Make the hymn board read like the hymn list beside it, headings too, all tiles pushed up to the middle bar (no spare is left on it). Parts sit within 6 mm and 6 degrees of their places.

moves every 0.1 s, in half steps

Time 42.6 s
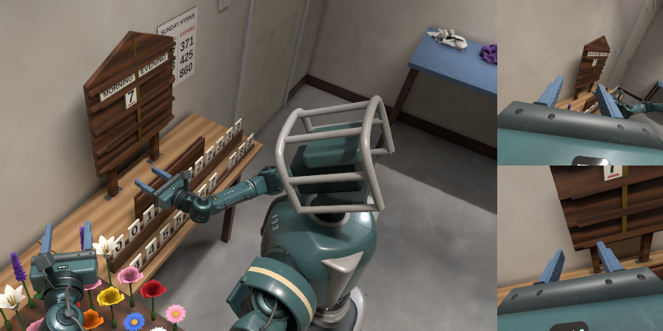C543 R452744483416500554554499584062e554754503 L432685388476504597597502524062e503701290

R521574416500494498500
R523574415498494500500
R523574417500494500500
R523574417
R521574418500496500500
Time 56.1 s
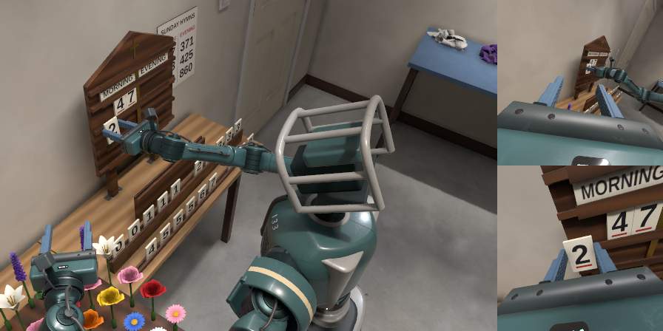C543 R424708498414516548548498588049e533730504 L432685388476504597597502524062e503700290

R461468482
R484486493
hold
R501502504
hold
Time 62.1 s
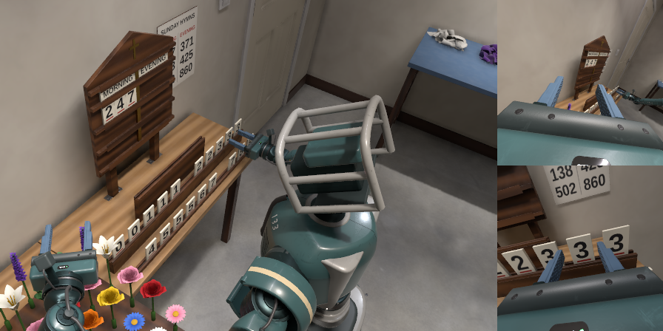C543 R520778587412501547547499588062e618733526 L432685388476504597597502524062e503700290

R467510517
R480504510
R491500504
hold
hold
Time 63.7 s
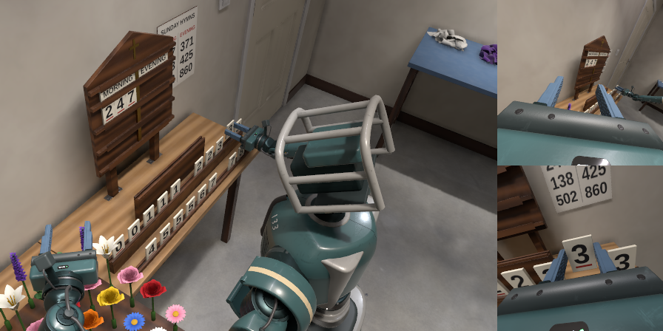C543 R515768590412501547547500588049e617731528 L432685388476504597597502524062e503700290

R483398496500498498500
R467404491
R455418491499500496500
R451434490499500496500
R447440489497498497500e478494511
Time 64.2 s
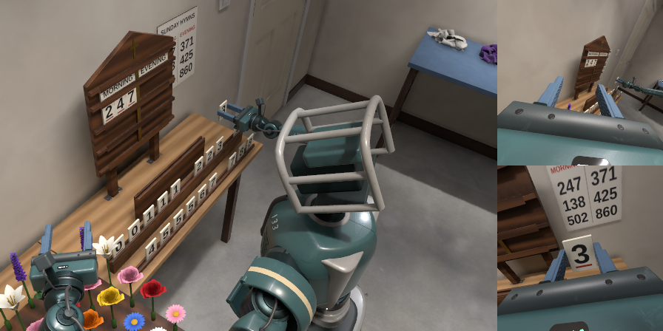C543 R505745588412504547547499588049e619723530 L432685388476504597597502524062e503700290

R446442487497498497500
R447438489499500496500
R449440490499500494500
R449440492497500495500e465468518
R449438490497500497500e462478514
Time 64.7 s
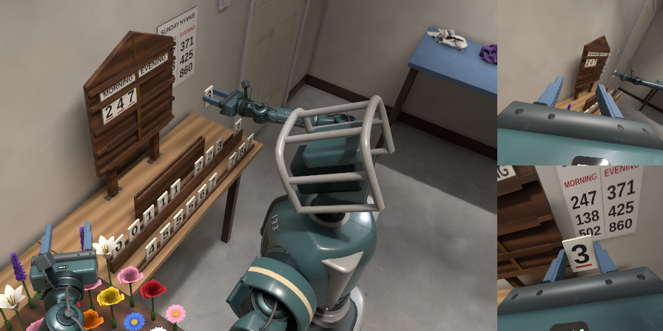C543 R490729585412509547547499588049e610714535 L432685388476504597597502524062e503701290

R440434488497500495500e456476514
R434426488497500495500
R430422486497500495500
R430418486497502495500
R436426489499502494500
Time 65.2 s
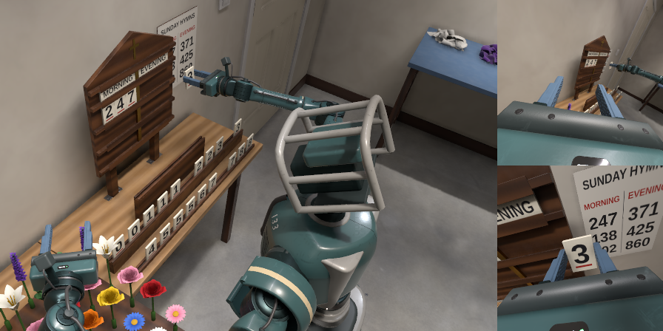C543 R472709582413515547548499588049e595705539 L432685388476504597597502524062e503700290

R447438491499500494500
R466460493
R487482497
R498498500
hold
hold
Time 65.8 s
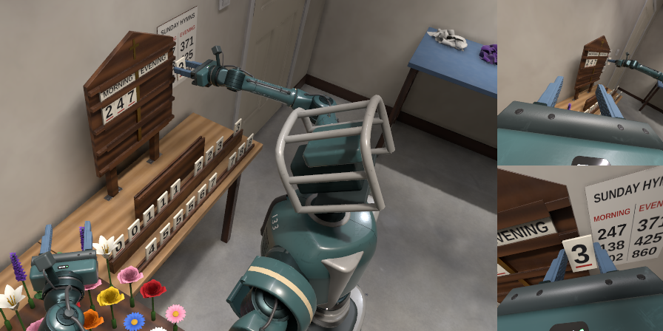C543 R466703581413517547548498588049e587700539 L432685388476504597597502524062e503700290

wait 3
R500498500
hold
hold
R498502500
R484512510498502498500
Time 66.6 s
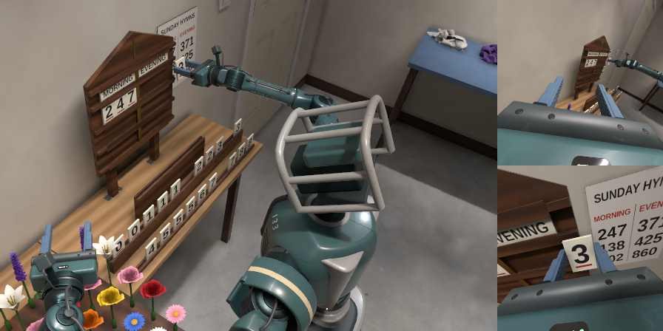C543 R465703581414517547548498588049e586700539 L432685388476504597597502524062e503700290

R469520517497502497500
R472514514500502498500
R487502507503502503500
R493496504510500516500
R490498502514498526500
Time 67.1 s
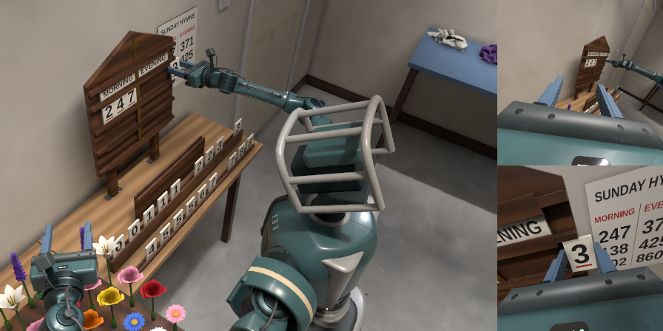C543 R460705584414513549549498587049e580704538 L432685388476504597597502524062e503700290

R487502488510500520500
R484504471504500509500
R475502450
R465504432500498500510
R461504420500500500509
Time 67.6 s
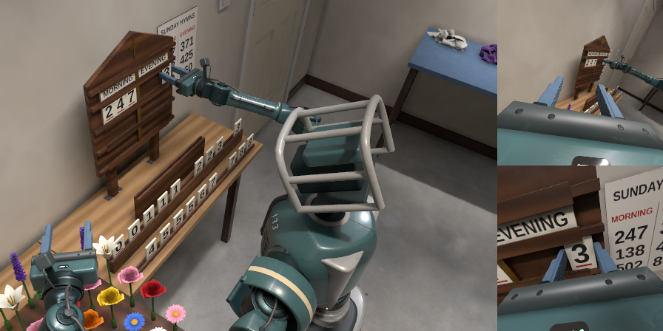C543 R453705573413502549549499587056e576713537 L432685388476504597597502524062e503700290

R459504421
R460500427
R463502430500496498500
R473502442500484500500
R485500458500476500500
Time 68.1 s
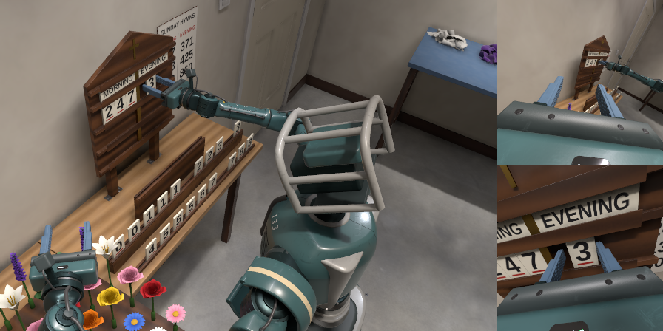C543 R444706555411502545545499590058e568716534 L432685388476504597597502524062e503700290

R488500464500478500500
R486498464500484500500
R485500470
R490500484
R496502493
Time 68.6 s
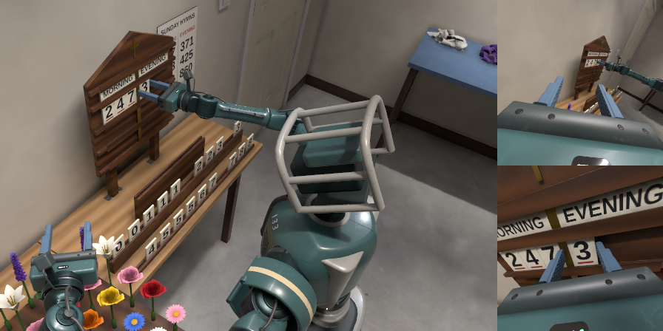C543 R441706547406502534534499594058e567715534 L432685388476504597597502524062e503700290

hold
R500500498
hold
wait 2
R529506492500498500500
R558518484500498500503
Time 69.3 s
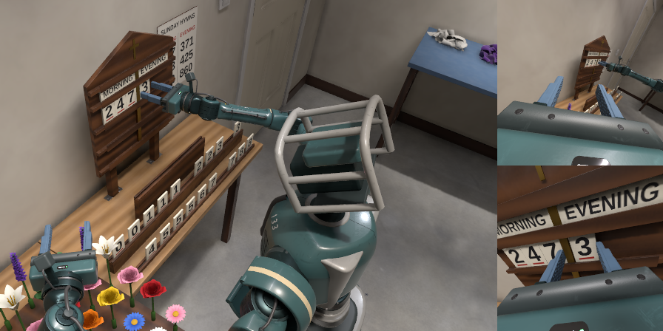C543 R445707546406502533533499594058e570715535 L432685388476504597597502524062e503700290

R572544481500502502500
R570570481500504500500
R570586481500506500500
R572586481502506500500
R572586481500506500500
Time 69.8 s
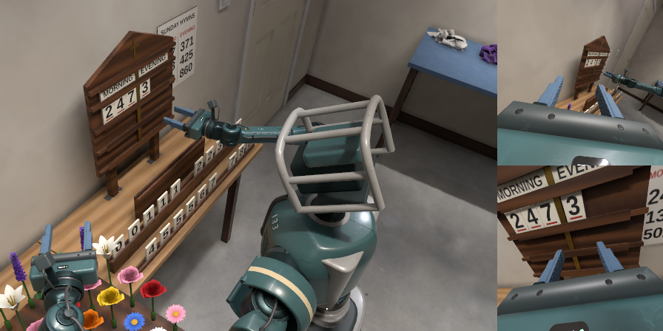C543 R465726540407502537537498593062e588725535 L432685388476504597597502524062e503700290

R572586483500506502500
R572588483500506502500
R573586480500506500500
R571586479500506500500
R572586481500506500500
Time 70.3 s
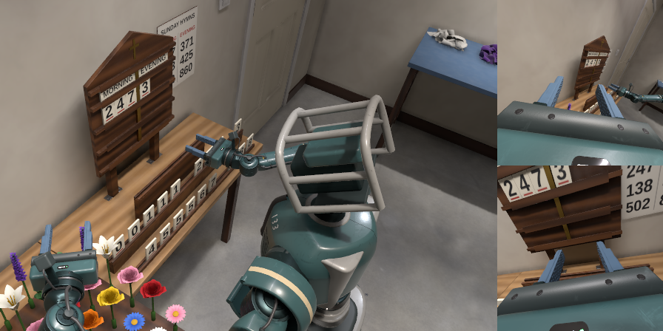C543 R485749534409501542542499591062e604732531 L432685388476504597597502524062e503700290

R572586481500506500500
R572586481500506500500
R570588481500506500500
R568590483500506500500
R559594489500506500500
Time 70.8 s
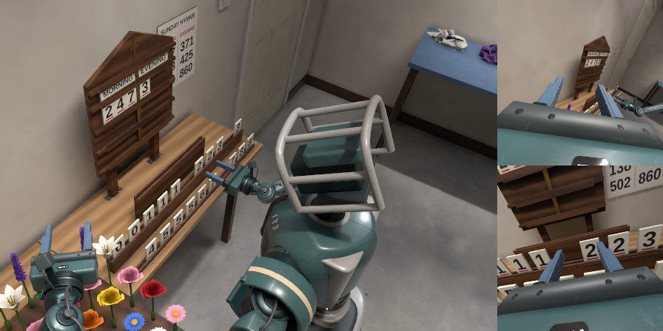C543 R504773529411501546546499589062e615736526 L432685388476504597597502524062e503700290

R549596498
R533588503
R520572506
R507540505
hold
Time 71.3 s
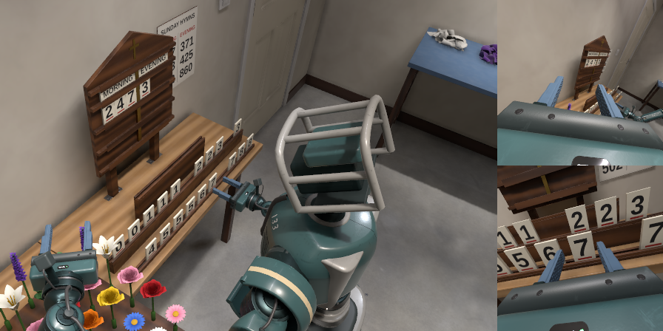C543 R510790530412500547547499588062e616743520 L432685388476504597597502524062e503700290

hold
hold
R484500514500502500500e487502505
R468502523
R470500521
R480500510
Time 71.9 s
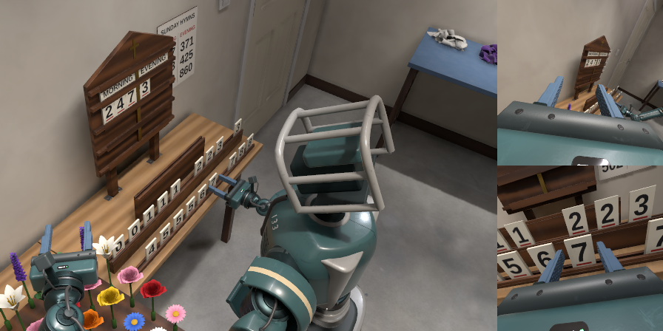C543 R506791533412501548548499588062e612745521 L432685388476504597597502524062e503700290

R491500504
hold
hold
R500500500500500500481
hold
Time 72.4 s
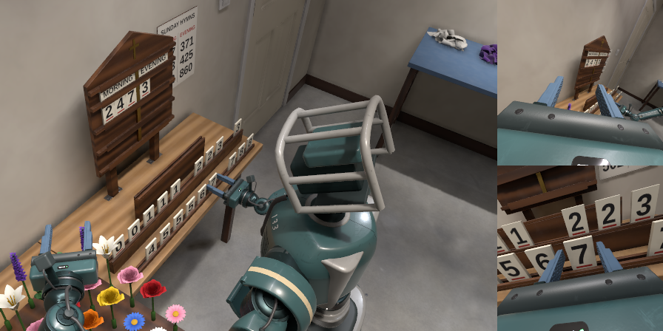C543 R504791534412501548548499588055e611745521 L432685388476504597597502524062e503700290

hold
hold
hold
hold
R500488500
R500466500
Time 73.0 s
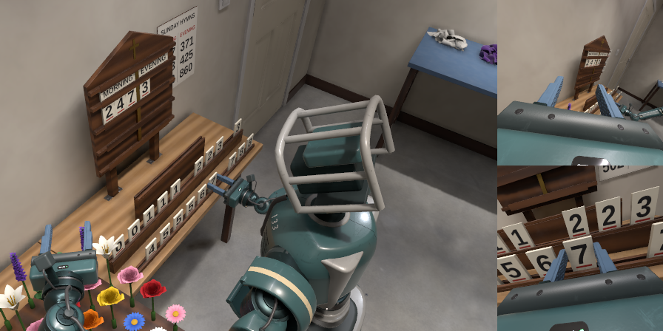C543 R504789534412501548548499588049e612745521 L432685388476504597597502524062e503700290

R500438500
R500414498
R493402506
R482400520
R469404537500500498500
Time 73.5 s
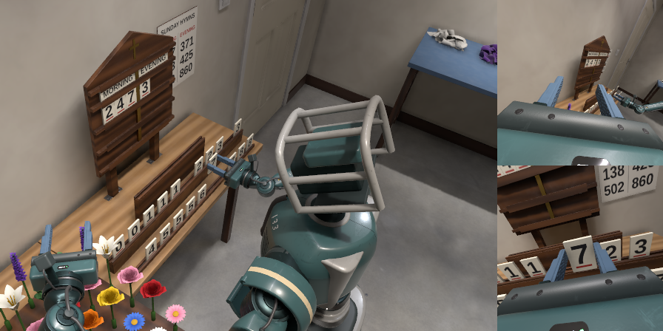C543 R502765537412501548548499588049e615733527 L432685388476504597597502524062e503700290

R459412550497500497500
R453416557497500495500
R451418559497500495500
R451420559497500495500
R452418561497500495500
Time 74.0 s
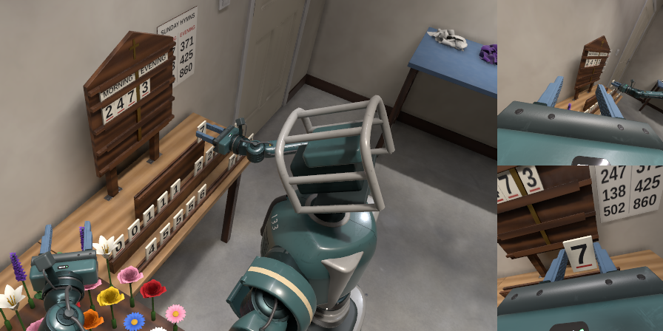C543 R489743553413507548548499588049e611724532 L432685388476504597597502524062e503700290

R453418559496500493500
R453420559496500493500
R453422559497500495500
R451420559497500495500
R451422559497500495500
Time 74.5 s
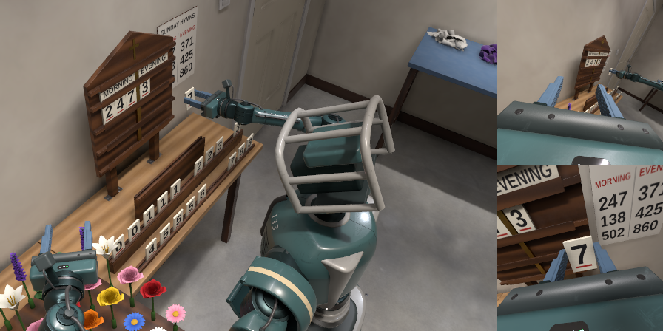C543 R475721570413514548548498588049e599717537 L432685388476504597597502524062e503700290

R453422559497500495500
R458428554497502495500
R464440544497502495500
R476462530
R490484512500500498500
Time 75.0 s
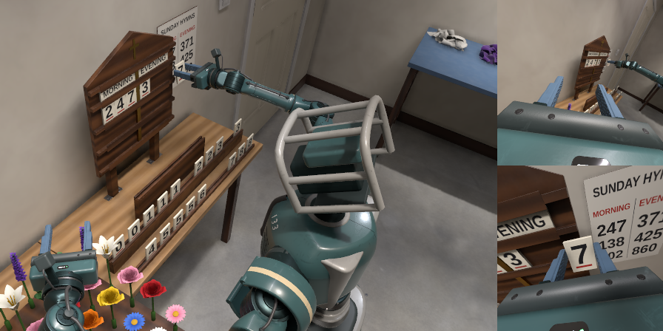C543 R466705581414519548548498588049e586707539 L432685388476504597597502524062e503700290

hold
hold
hold
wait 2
R500504502
hold
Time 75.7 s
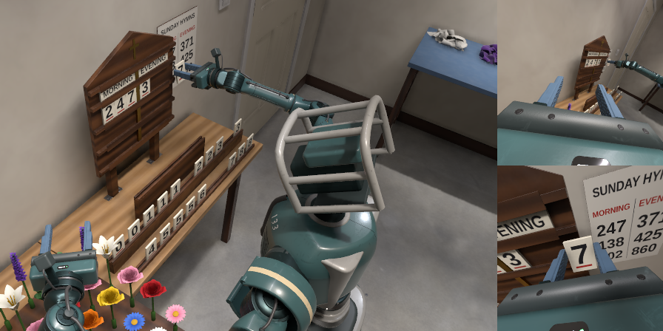C543 R466705581414519548548498588049e586707539 L432685388476504597597502524062e503700290

hold
hold
R483496508
R468492513500500498500
R473492510500500500500
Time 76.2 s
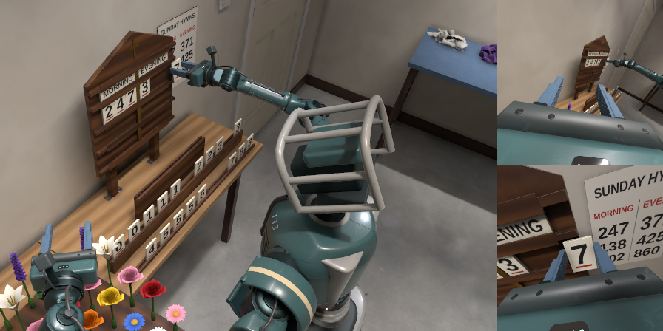C543 R462704583414519548548498588049e582706538 L432685388476504597597502524062e503700290

R487494507503500505500
R493498506510500516500
R490500502514500526500
R487502488510500520500
R484504473
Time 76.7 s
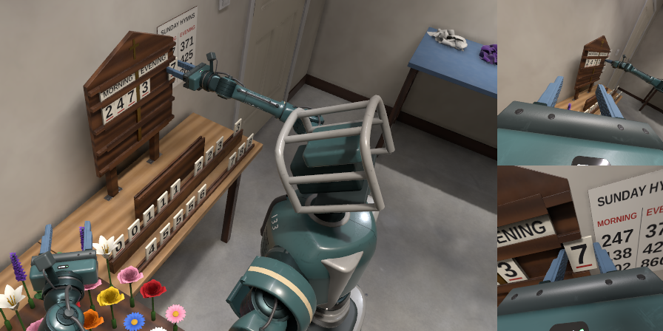C543 R459704582413503548548498588049e579714537 L432685388476504597597502524062e503700290

R480502463500500502500
R479502461500500500510
R479502459500500500509
R479502459
R477502460
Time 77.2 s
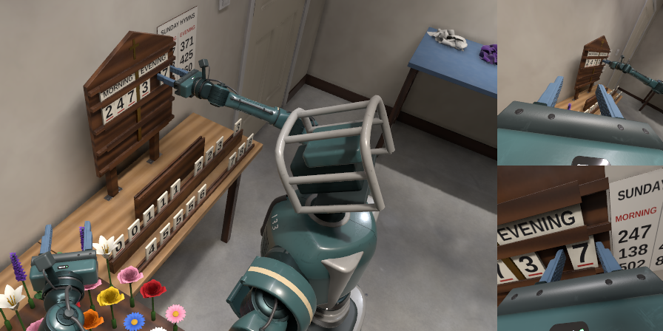C543 R454705572413502549548498587058e575718535 L432685388476504597597502524062e503700290

R480500463500498500500
R482500463500486500500
R488500464500474500500
R489498466500476500500
R487500466500486500500
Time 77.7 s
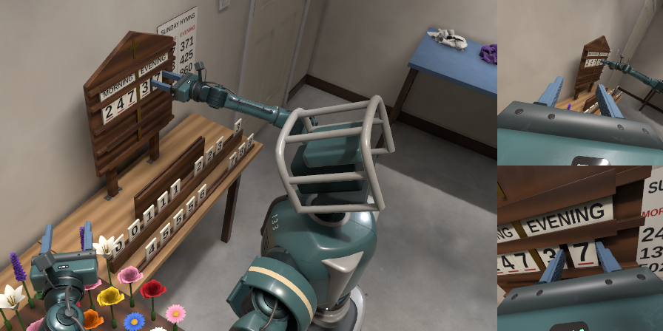C543 R449705562407502536536499593058e574716535 L432685388476504597597502524062e503700290

R486500472500494500500
R490502482
R496500491
hold
hold
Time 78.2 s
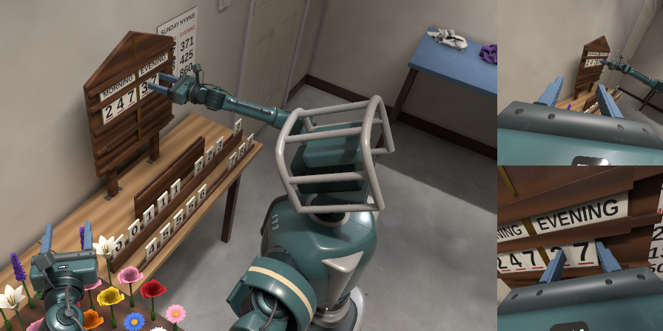C543 R447705558406502534534499594058e573717535 L432685388476504597597502524062e503700290

R524506487500498500500
R549518473500498500504
R552544458500502500500
R542570446500506500500
R536584439500506500500
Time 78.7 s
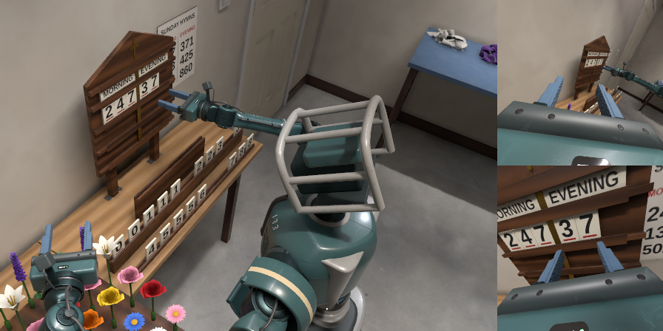C543 R458716547406503535535499594062e583725535 L432685388476504597597502524062e503700290

R538584439500506502500
R538584439500508502500
R538586439500508502500e527570464
R536584439500508500500e528568459
R538584439500506500500e528562457
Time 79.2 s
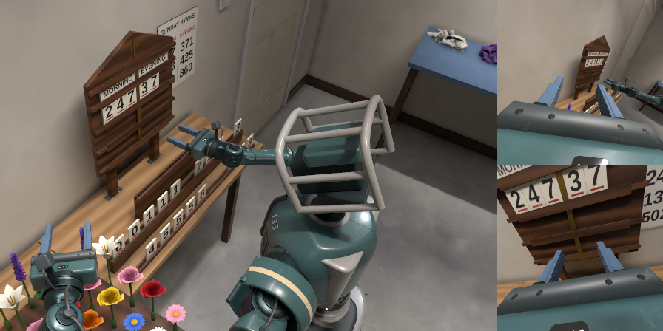C543 R469738530409501541541499591062e591743526 L432685388476504597597502524062e503700290

R536584439500506502500e527558455
R536586439500508500500
R536586439500508500500
R534586440500506500500
R523592444502504500500
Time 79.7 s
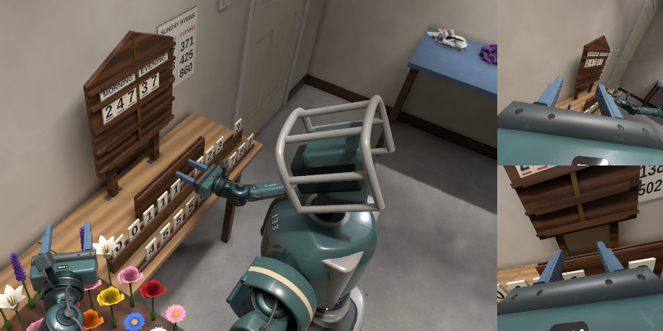C543 R479762514412501547547499588062e598757513 L432685388476504597597502524062e503700290

R512592450502504500500
R502584461500502500500
R498566472
R497538486
hold
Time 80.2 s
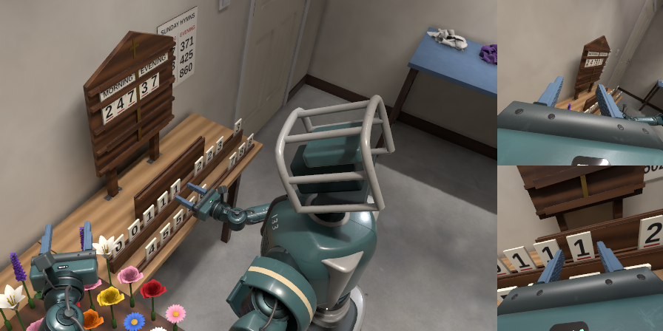C543 R479778506412500548548499588062e598765502 L432685388476504597597502524062e503700290

hold
hold
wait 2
R500498500
hold
R500498502
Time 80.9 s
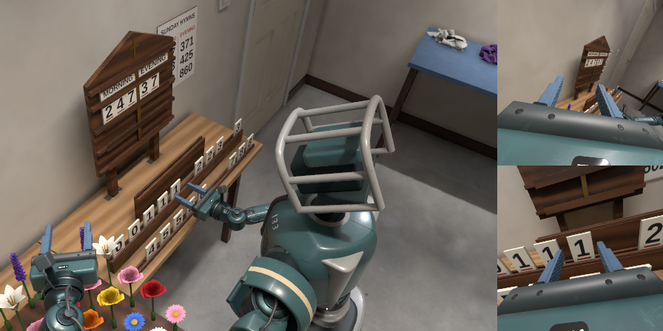C543 R479778506412500548548499588062e598765502 L432685388476504597597502524062e503700290

hold
hold
R482502510
R465504520
R467502517
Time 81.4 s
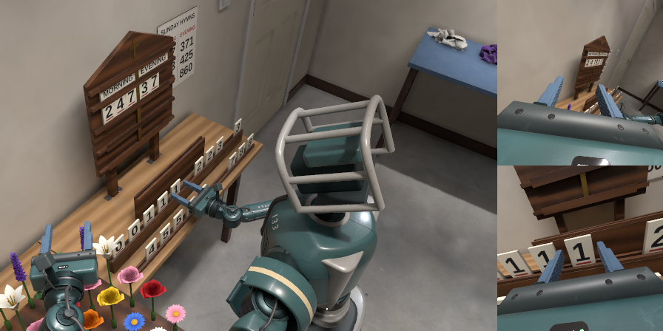C543 R474778509412500548548499588062e595766502 L432685388476504597597502524062e503700290

R480502510
hold
hold
R500500500500500500481
hold
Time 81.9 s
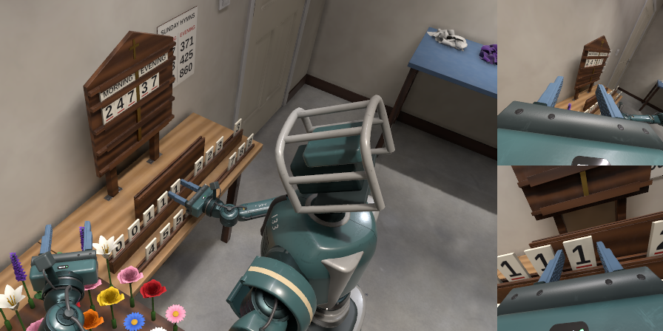C543 R473779510412500548548499588056e593766502 L432685388476504597597502524062e503700290

hold
hold
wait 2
R500496500500500500494
R500476500
R500452500
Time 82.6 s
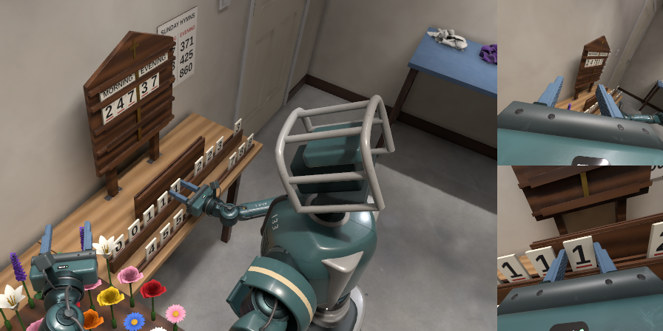C543 R473778509412500548548499588049e593765503 L432685388476504597597502524062e503700290

R500426498
R498408502
R496402521
R495406544500500498500
R494418567497500497500
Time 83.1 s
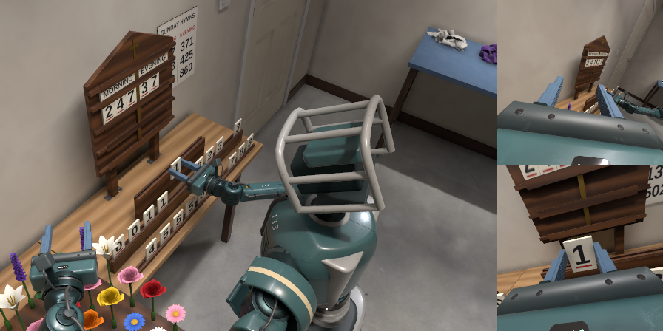C543 R472753514412501548548499588049e591759511 L432685388476504597597502524062e503700290

R491430584497500495500
R491434592497500495500
R493436591497500495500
R493434590497500495500
R493434590497502495500
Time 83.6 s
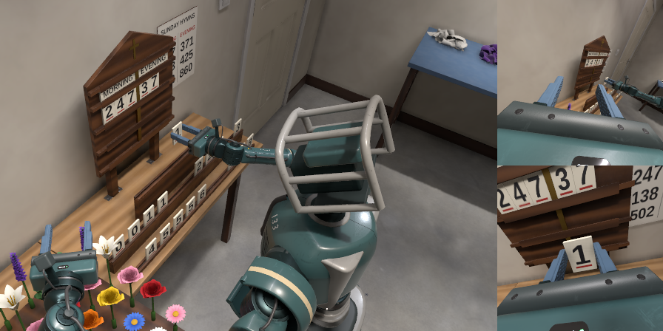C543 R470737536412507548548499588049e591742526 L432685388476504597597502524062e503700290

R493434590497502495500
R493436590497500495500
R493434591497500495500
R493434591496500493500
R494436589496500493500
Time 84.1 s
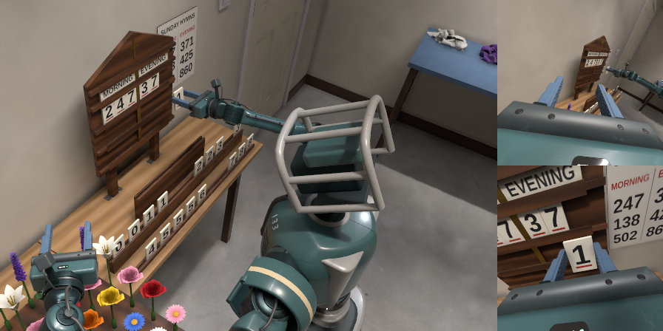C543 R467717563413514548548498588049e588724535 L432685388476504597597502524062e503700290

R494438585497500495500
R495446575497500497500
R496458558497500497500
R496478531
hold
